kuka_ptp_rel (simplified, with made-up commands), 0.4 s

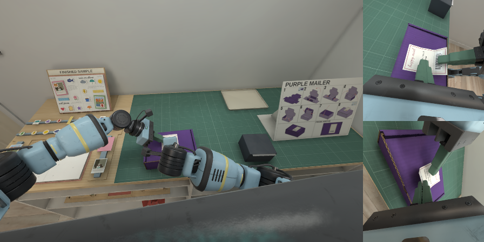R joints 44 13 -67 111 -1 -96 -22, 431 -17 101, 65 0 -76, 76 -2 65, 0. L joints 72 27 -82 77 111 -51 -59, 481 6 96, -10 -75 -66, -99 3 11, 0. Torso joints 506. Base. Camera 106 -12 630, 66 -10 -74, -16 -99 0

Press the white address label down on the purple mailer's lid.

R: PTP_REL {A1 0.01, A2 -0.01, A3 0.03, A4 0.01, A5 0.09, A6 -0.04, A7 -0.03}
R: GRIP(13.1)
L: PTP_REL {A1 -0.68, A2 -0.35, A3 0.11, A4 -0.79, A5 -0.08, A6 0.13, A7 -0.80}
L: GRIP(0.8)
